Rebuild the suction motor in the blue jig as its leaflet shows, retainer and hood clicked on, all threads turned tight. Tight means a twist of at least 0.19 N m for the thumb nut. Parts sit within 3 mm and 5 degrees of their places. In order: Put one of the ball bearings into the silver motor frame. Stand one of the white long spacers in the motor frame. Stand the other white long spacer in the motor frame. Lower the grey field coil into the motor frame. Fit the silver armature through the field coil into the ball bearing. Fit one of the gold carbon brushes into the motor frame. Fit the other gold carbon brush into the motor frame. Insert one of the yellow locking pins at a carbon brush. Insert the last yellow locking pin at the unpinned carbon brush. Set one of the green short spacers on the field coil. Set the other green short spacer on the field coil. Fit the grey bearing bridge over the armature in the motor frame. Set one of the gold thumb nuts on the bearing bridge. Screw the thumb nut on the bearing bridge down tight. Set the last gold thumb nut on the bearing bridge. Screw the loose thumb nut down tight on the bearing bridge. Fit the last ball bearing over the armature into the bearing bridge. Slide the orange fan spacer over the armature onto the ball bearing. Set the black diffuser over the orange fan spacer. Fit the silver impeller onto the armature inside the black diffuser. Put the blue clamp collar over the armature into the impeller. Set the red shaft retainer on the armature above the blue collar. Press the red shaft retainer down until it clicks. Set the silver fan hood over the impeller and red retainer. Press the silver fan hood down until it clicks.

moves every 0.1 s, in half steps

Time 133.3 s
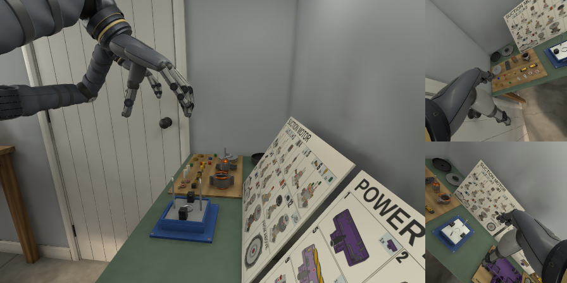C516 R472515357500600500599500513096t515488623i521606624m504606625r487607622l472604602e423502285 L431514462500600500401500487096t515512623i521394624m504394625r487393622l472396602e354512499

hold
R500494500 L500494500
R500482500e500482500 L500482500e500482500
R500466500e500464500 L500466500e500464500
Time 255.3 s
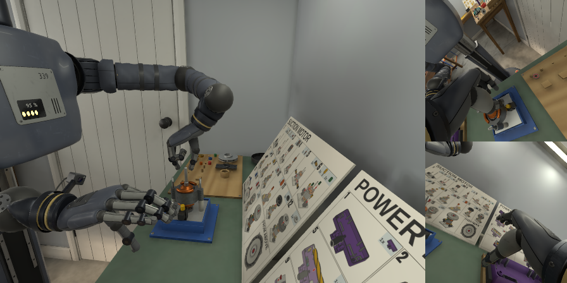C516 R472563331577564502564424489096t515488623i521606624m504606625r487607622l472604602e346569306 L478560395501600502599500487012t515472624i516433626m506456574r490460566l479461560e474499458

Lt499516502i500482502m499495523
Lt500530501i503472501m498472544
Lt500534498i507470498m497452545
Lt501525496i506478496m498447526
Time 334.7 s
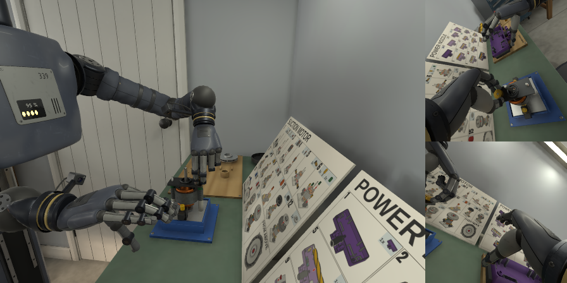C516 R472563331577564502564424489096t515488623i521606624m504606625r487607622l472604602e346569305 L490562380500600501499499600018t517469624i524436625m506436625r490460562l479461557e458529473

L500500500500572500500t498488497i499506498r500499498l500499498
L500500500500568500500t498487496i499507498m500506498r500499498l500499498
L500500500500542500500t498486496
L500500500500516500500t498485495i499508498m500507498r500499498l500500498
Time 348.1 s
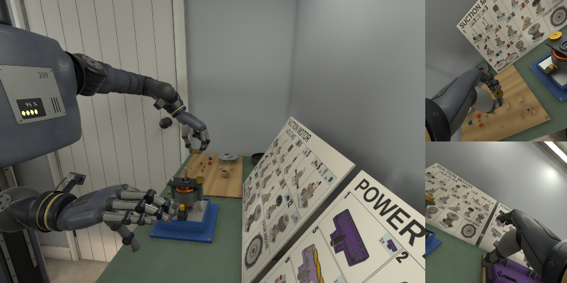C516 R472563331577564502564424489096t515488623i521606624m504606625r487607622l472604602e345568306 L483559428500600500402500518017t515468624i524436625m507436625r490457556l478458551e423507506

L479464394500546500500e573534466
L478462396500542500500
L477462397500540500500
L473468395499538502500
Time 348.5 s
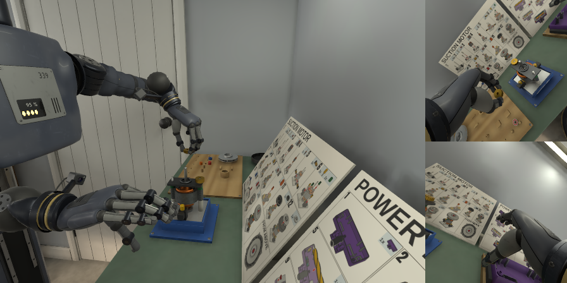C516 R472563331577564502564424489096t515488623i521606624m504606625r487607622l472604602e345568306 L478551406500600501412500548017t515468624i524436625m507436625r490457556l478458551e440515496

L472478396499536502500
L472502404500532500500
L474530416500526500500
L484544446498518499500
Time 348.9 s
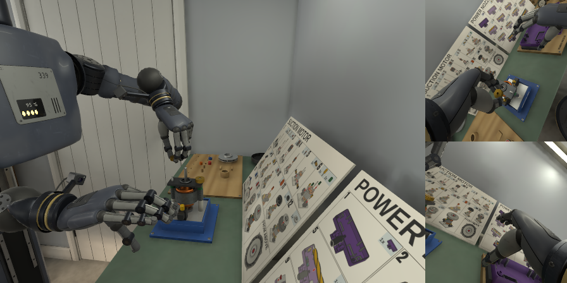C516 R472563331577564502564424489096t515488623i521606624m504606625r487607622l472604602e345568306 L472551385500600501426499567017t515468624i524436625m507436625r490457556l478458551e455523480

L493546477497512500500
L497530495
L499512502500502500500
hold
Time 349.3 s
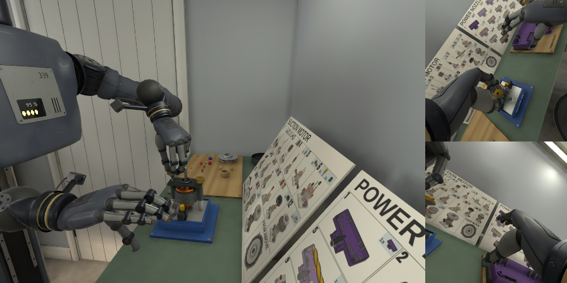C516 R472562331577564502564424489096t515488623i521606624m504606625r487607622l472604602e345568306 L471557382500600500430500572017t515468624i524436625m507436625r490457556l478458551e454527479

hold
hold
hold
L499504502498500496500
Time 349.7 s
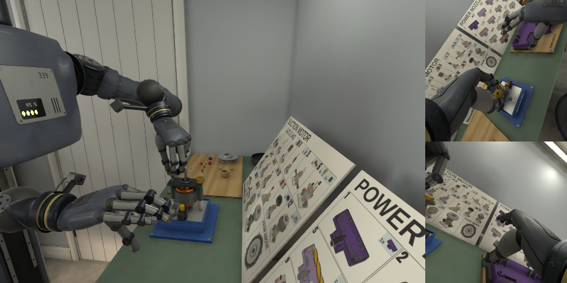C516 R472563331577564502564424489096t515488623i521606624m504606625r487607622l472604602e345568306 L471557382500600501430500572017t515468624i524436625m507436625r490457556l478458551e454526479

L499510502
L497512500498500496500
L500512500500500497500e498500503
L500510500
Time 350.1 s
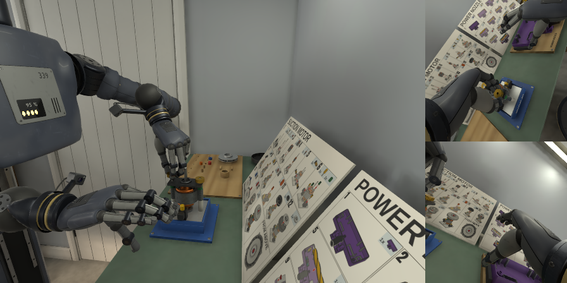C516 R472563331577564502564424489096t515488623i521606624m504606625r487607622l472604602e345569305 L471560382503600499430502572017t515468624i524436625m507436625r490457556l478458551e453527480

L500508500
hold
hold
L500500500
hold
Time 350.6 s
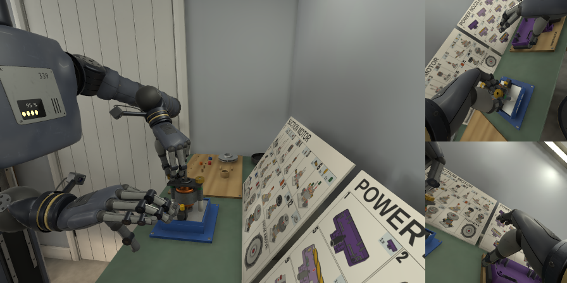C516 R472563331577564502564424489096t515488623i521606624m504606625r487607622l472604602e346569305 L471561382503600500430502572017t515468624i524436625m507436625r490457556l478458551e453528480

hold
L500502500500506500500
L500504500500516500500
L500502500500548500500e493462528
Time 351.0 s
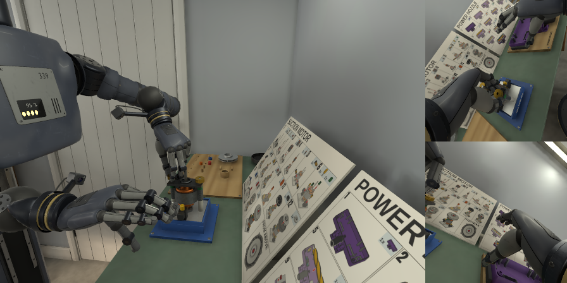C516 R472563331577564502564424489096t515488623i521606624m504606625r487607622l472604602e346569305 L471561382503600499437502578017t515468624i524436625m507436625r490457556l478458551e452527481

L500502500502580501500e504416537
L502502501499592502500e510414523
L502500501499588502500e516442502
L502500501500586500500
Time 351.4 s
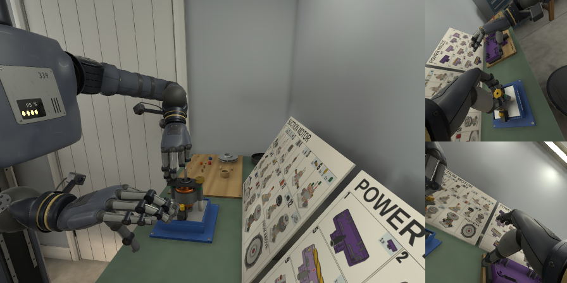C516 R472563331577564502564424489096t515488623i521606624m504606625r487607622l472604602e345568306 L471561383502600498496502600017t516468624i524436625m507436625r490457556l478458551e454512486

L502502501500590500500
L503500500499594502500
L503500500499602502500
L503502500500610500500t501487496i498509497m500507497e555508421
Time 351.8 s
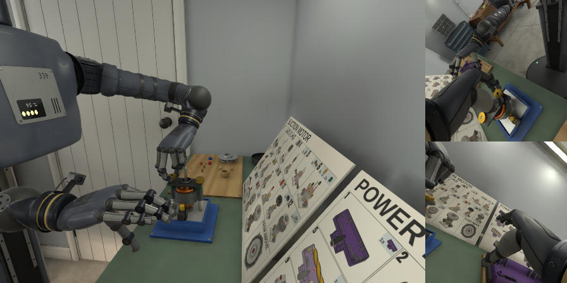C516 R472563331577564502564424489096t515488623i521606624m504606625r487607622l472604602e345569305 L472561382500600497562503578017t516468624i524436625m507436625r490457556l478458551e462513476

L503500500500616500500
L504500498500620500500
L501500498500598500500e542494411
L503500500501552498500
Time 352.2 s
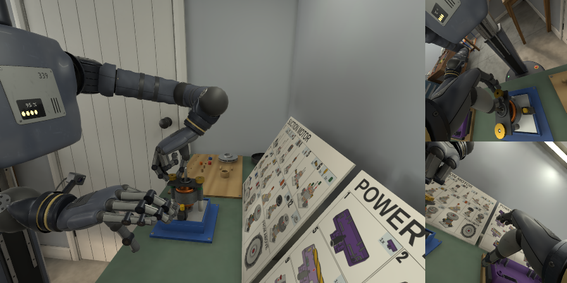C516 R472563331577564502564424489096t515488623i521606624m504606625r487607622l472604602e345569306 L472561382497600498599503515017t517468624i524435625m507436624r490457556l478458551e472513457

L502500501
hold
hold
L500500500502498497500t499490497i499507498m500505498
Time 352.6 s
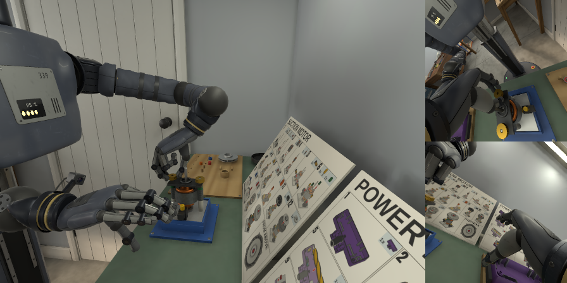C516 R472563331577564502564424489096t515488623i521606624m504606625r487607622l472604602e345569306 L472561382498600498599502513017t517468624i523436625m507436624r490457556l478458551e473513455

L497500500504490495500t500496499i500503499m500502499
L497496500502456497500t500501500i500499500m500499500
L497492500501422498500t500502500i500498500m500498500
L499484502500404500500e464492578
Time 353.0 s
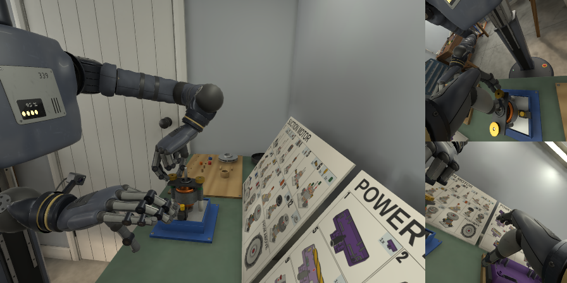C516 R472563331577564502564424489096t515488623i521606624m504606625r487607622l472604602e345569305 L472560382501600501587499549021t516471624i524434625m507435624r490457556l478458551e470513462

L498482503500402500500e457486583
L497486500500400500500t500501500i500501500r500500501l500500501e455486577
L497496498498402499500i500500501m500499500r500500503l501502503e454488568
L498500499498406499500t499502501m500499501r500501503l501503504
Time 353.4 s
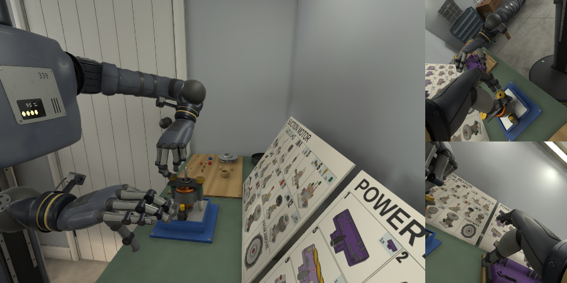C516 R472562331577564502564424489096t515488623i521606624m504606625r487607622l472604602e346569305 L472558382501600501533499595022t516471624i524434625m507434624r490458558l478460553e461510478

L499500502499408502500t499502500i500499500m500499501r500502507l501503504
L497498500499410502500m500499501l500501505e471508530
L497500498500412500500i500499500r500500504l500499503e477544513
L500500497498432499500r500500502l500499503e483552502
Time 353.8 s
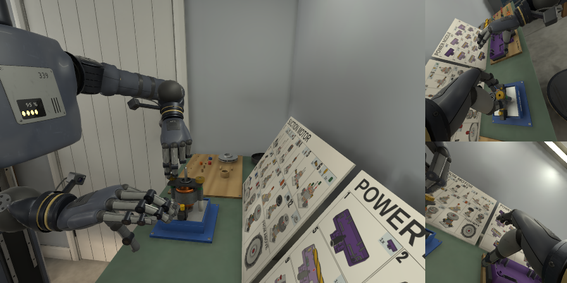C516 R472563331577564502564424489096t515488623i521606624m504606625r487607622l472604602e345568306 L471558382500600501470499595025t515473624i524433625m507433625r490459564l478461558e455512484

L503498500498466499500r500500502
hold
hold
L500502500500500500500i500501500m500501500
Lt500497501i500505500m500505500
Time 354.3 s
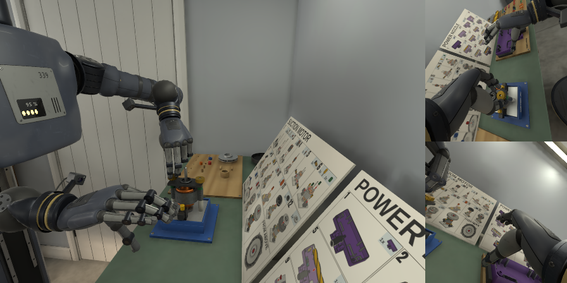C516 R472563331577564502564424489096t515488623i521606624m504606625r487607622l472604602e345568306 L471558382500600500462500592025t515473624i524433626m507433625r490459566l478461560e454516484

Li500505500
Lt500496500i500506500m500505500
Lt500495500i500505500m500504500
Lt500493498i499503499m499503499l501500500
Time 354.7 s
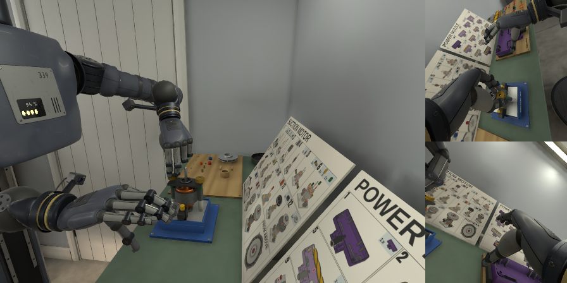C516 R472563331577564502564424489096t515488623i521606624m504606625r487607622l472604602e345568306 L471558382500600500462500592015t516469625i524439626m507439626r490459566l478461560e454516484

Lt502478492i498510496m499510495r500500498l501500498
Lt500494498i499504499m500504499r500501500l501500500
Lt501484494i499510497m500509497r500500498l500500498
Lt501486494i499509497m500507497r500500497l501500497
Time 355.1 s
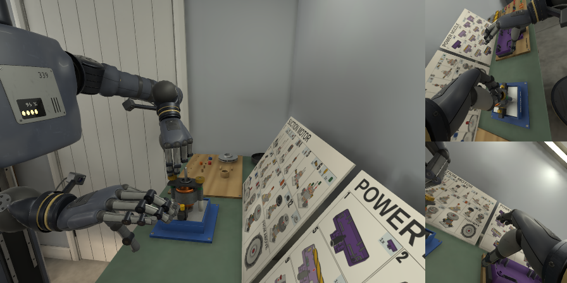C516 R472563331577564502564424489096t515488623i521606624m504606625r487607622l472604602e345568306 L471558382500600500462500592000t516456621i523446624m506446623r490460565l479461559e454516484

Lt500501501i500499500m500499500r500500501l500500501
L498504499502472501500t499511504i501494502m500493503l500500502e498538486
L497512500502428501500r500500502l500500502e498578468
L497512500r500500501l500500501e496560476
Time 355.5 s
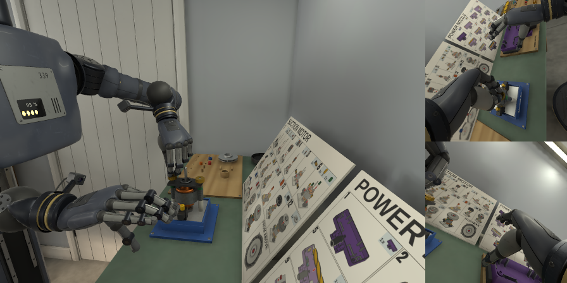C516 R472563331577564502564424489096t515488623i521606624m504606625r487607622l472604602e345569305 L471558382500600501442500581001t515460623i523445624m506443624r490460565l479461559e454523481

L499512502500518500500t500506502
L500514503502578501500t501506502i501495502m500498501
L502514504500598503500t501507502
L502514504500598503500t500508502i501494502m500497501
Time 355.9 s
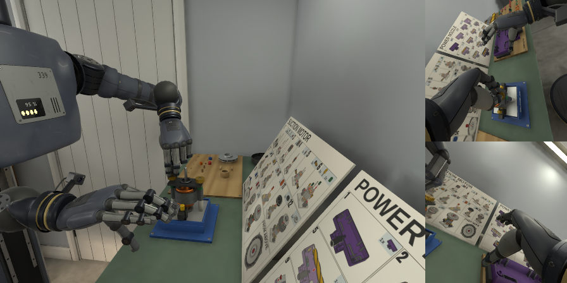C516 R471562331577564502564424489096t515488623i521606624m504606625r487607622l472604602e345568306 L471558382500600500475500597002t515461623i523444625m506442625r490460566l478461560e453521483

L503514502502600501500t500509502
L502514501502604501500t499508502i501493502
L502514501500610503500t499500500m500498501
L502514501500616503500t500497499i502493502
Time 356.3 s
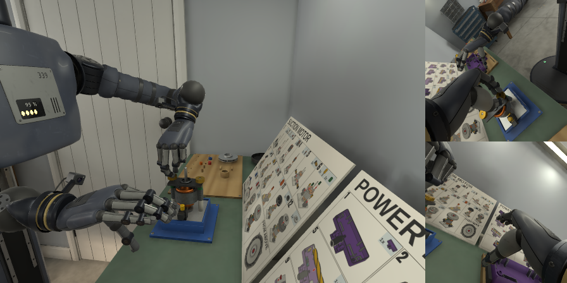C516 R471562331577564502564424489096t515488623i521606624m504606625r487607622l472604602e345568306 L471558382500600500547500588012t515469625i523443625m506441625r490460566l478461560e460520475

L500514500502622501500t500496499i502493502
L500514500502624501500i502493502e556488404
L500512500502624501500i502492502m501498502e551476403
L502512501501624498500e543474404
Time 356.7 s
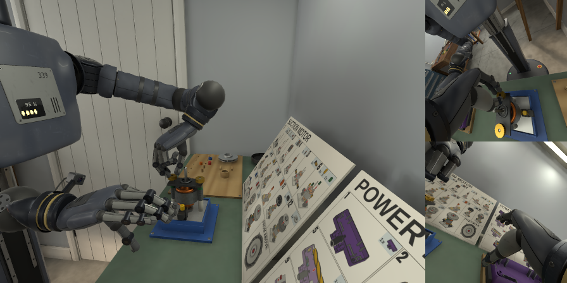C516 R472562331577564502564424489096t515488623i521606624m504606625r487607622l472604602e345568306 L471558382500600500598500519008t515466624i523443625m506442625r490460566l478461560e471518456

L500510503501606498500i502492503e529482421
L500502503502560501500i502492503m500497502e515490456
L501498506502502501500
L501498506500440500500i501496501m500497501
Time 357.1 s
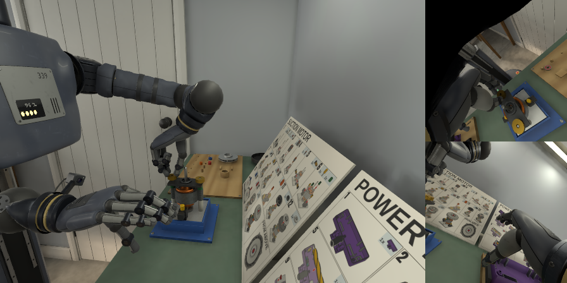C516 R472563331577564502564424489096t515488623i521606624m504606625r487607622l472604602e345569305 L472558382500600500597500475012t515466624i525435628m507441626r490460566l478461560e475516446

L499500504501396498500i499504498e472508580
L498500503500380500500i498506498m500499500
L500500500500378500500
L500502500500378500500m499501499e448498599
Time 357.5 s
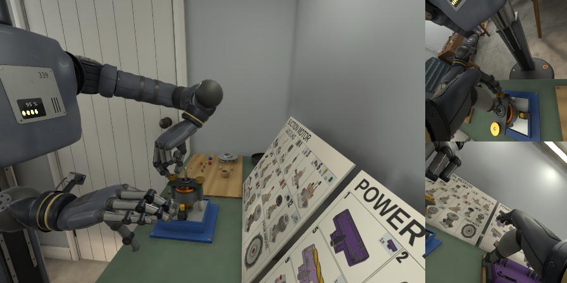C516 R472562331577564502564424489096t515488623i521606624m504606625r487607622l472604602e345568306 L471558383500600501585500553011t515466624i524440626m507439627r490460566l478461560e468518465

L500500500498380499500
L500500500498388499500m500502499
L498500499498396499500
L497500498498402499500
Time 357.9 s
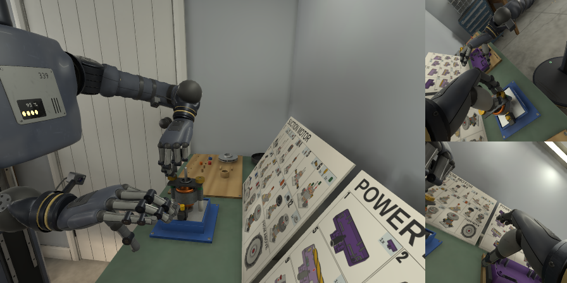C516 R472562331577564502564424489096t515488623i521606624m504606625r487607622l472604602e346569305 L472558383500600501518499598010t515466624i523441626m506441625r490460566l478461560e457516481

L497500498500404500500e471520523
L497504498500402500500e474566497
L500510497501394498500e481604470
L503512500500412500500e490588461
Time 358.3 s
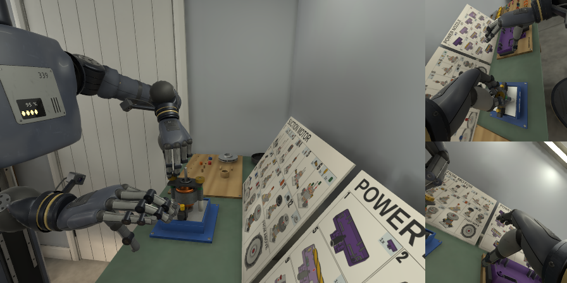C516 R472562331577564502564424489096t515488623i521606624m504606625r487607622l472604602e345568305 L471558382500600501448499586009t515466624i523441626m506441625r490460566l478461560e452527481

L503512502500490500500
L502512504502566501500
L501512506502600501500m500498502
L502512504502604501500
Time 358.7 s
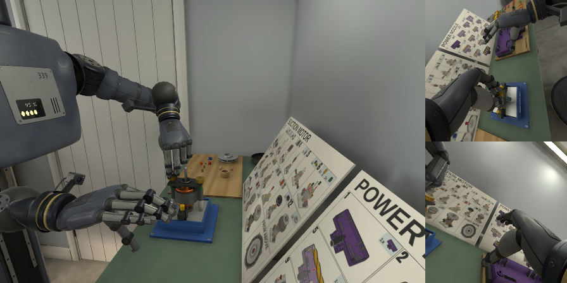C516 R471562331577564502564424489096t515488623i521606624m504606625r487607622l472604602e346569305 L471559382501600500471500596008t516465624i523441626m506443624r490460566l478461560e451527482

L503510502502606501500m500497503
L503510502502610504500i500501500
L504510501500614503500t497501500
L504510501500618503500m501495504
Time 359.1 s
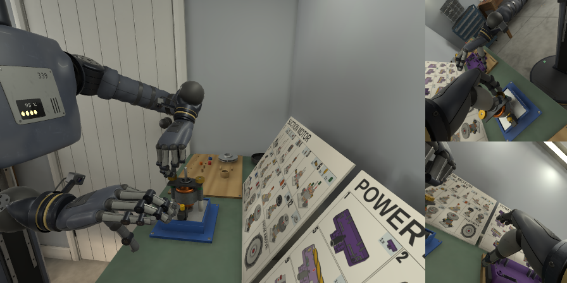C516 R471562331577564502564424489096t515488623i521606624m504606625r487607622l472604602e345569305 L471559382501600501547499588007t517464624i524441626m506444624r490460566l478461560e459525474

L503510500500624503500t497501501m501494504e558494411
L503510500500626503500t497502501i500501499m501493504e556488404
L503510500502626501500m501492504e557458405
L501510498502626501500m501491504e558418411
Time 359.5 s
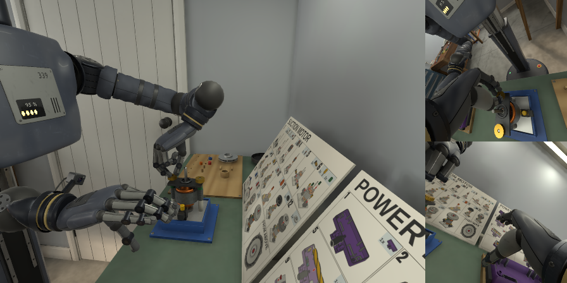C516 R471563331577564502564424489096t515488623i521606624m504606625r487607622l472604602e345568306 L471559382501600500598499519006t515464624i524441625m506445624r490460566l478461560e471521456

L501508498503606502500m500490505e544416428
L503500500502560504500m500489505e522452456
L503496500500502503500t498503500
L499496502499440502500t500501500m501489504
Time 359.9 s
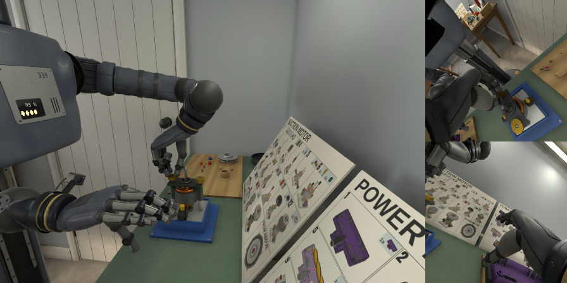C516 R472563331577564502564424489096t515488623i521606624m504606625r487607622l472604602e345568306 L472558382500600501597500476010t513466625i524441625m506441626r490460566l478461560e476510447

L498500503500398500500t501500500e474506581
L498500503500380500500t502499500
L497502500499376502500m500496502e453500601
L498502499499376502500m499502500
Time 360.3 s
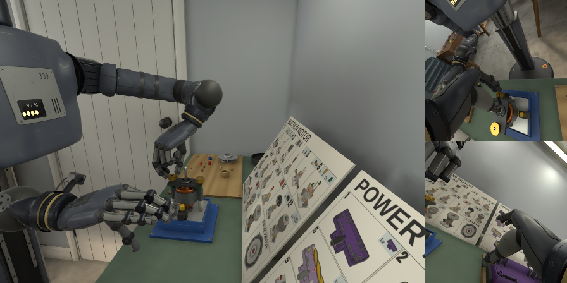C516 R472562331577564502564424489096t515488623i521606624m504606625r487607622l472604602e346569305 L471558383500600501585499553013t515466625i524442625m507433629r490460566l478461560e469511466

L500498500500382500500m499506497
L500496500498390499500m500506497
L498498499497398500500m500504498
L498500499497404500500m500504499
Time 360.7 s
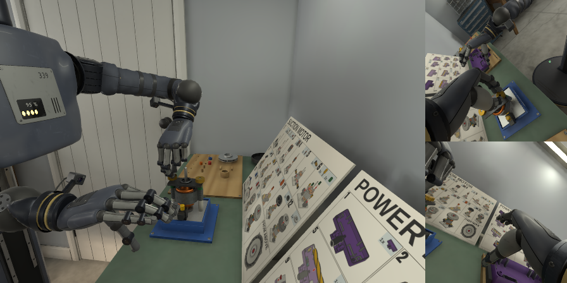C516 R472562331577564502564424489096t515488623i521606624m504606625r487607622l472604602e345568305 L471558382500600501519499598011t515466625i524442625m507438627r490460566l478461560e459509481

L500500500498410499500m500504499e475502526
L500502500500412500500m500505498e480542510
L500508500500406500500e484590485
L502514501501400498500e490616461
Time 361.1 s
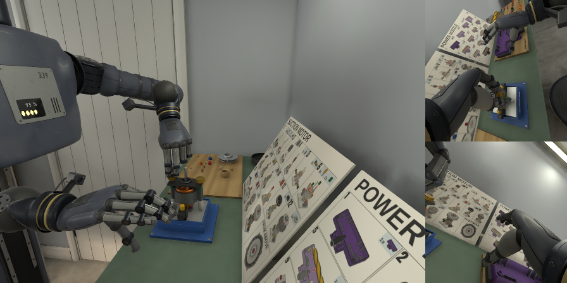C516 R472563331577564502564424489096t515488623i521606624m504606625r487607622l472604602e345568305 L471558382500600500455499589010t515466625i524442625m507438626r490460566l478461560e454517484

L503514502500452500500m499506498e489572479
L502512504502532501500m499506498
L501512506504584501500m499506498
L502512507502598501500t499499500
